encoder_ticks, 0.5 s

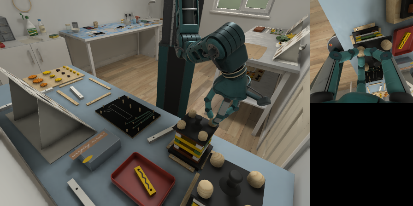R joints -20 26 90 36 -113 104, 468 189 167, 4 -11 -99, 37 -92 12, 16, tips 0 -16 153, 14 8 152, -14 8 153. Torso joints 798. Base. Camera 900 75 501, -80 -16 -58, -23 97 3
1816,2342,3076,2459,767,3230,16,0,-16,153,14,8,152,-14,8,153,798,0,0,2048

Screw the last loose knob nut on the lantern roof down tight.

1791,2255,3191,2301,1007,3602,2,0,-14,152,14,8,152,-11,7,152,797,0,0,2048
